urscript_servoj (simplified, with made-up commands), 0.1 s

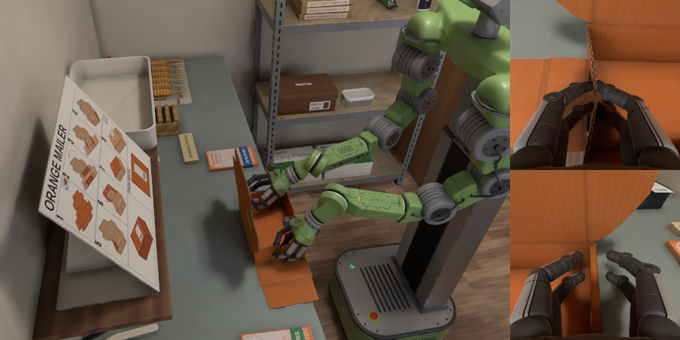R joints -23 -24 64 55 -19 -50 137, 643 -63 838, 86 -4 -50, 0 -100 7, 34, tips 19 -25 147, 18 25 147, -18 24 146, -18 -24 146. L joints -6 -28 67 63 18 -80 121, 589 165 807, 59 1 -81, 4 -100 1, 0, tips 19 5 146, 18 -8 146, -18 -7 145, -18 6 145. Torso joints 646. Base. Camera 857 988 1889, -16 -74 -66, -98 19 3
right: servoj([-0.3943, -0.4183, 1.1180, 0.9626, -0.3370, -0.8710, 2.3862])
right: rq_move(187)
right: set_thumb([0.019, -0.025, 0.147])
right: set_index([0.018, 0.025, 0.147])
right: set_middle([-0.018, 0.024, 0.146])
right: set_ring([-0.018, -0.024, 0.146])
left: servoj([-0.0997, -0.4800, 1.1764, 1.1023, 0.3176, -1.3894, 2.1139])
left: rq_move(255)
left: set_thumb([0.019, 0.005, 0.146])
left: set_index([0.018, -0.008, 0.146])
left: set_middle([-0.018, -0.007, 0.145])
left: set_ring([-0.018, 0.006, 0.145])
set_torso([0.646])
set_base([0.000, 0.000, 0.0000])

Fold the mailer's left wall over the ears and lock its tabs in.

right: servoj([-0.3741, -0.4590, 1.3208, 0.9500, -0.0230, -1.2024, 2.3165])
right: rq_move(177)
right: set_thumb([0.019, -0.028, 0.147])
right: set_index([0.018, 0.028, 0.147])
right: set_middle([-0.018, 0.027, 0.146])
right: set_ring([-0.018, -0.027, 0.146])
left: servoj([-0.0998, -0.4784, 1.1585, 1.0997, 0.3053, -1.3600, 2.1057])
left: set_thumb([0.019, -0.018, 0.132])
left: set_index([0.017, 0.026, 0.122])
left: set_middle([-0.019, 0.027, 0.124])
left: set_ring([-0.019, -0.029, 0.122])
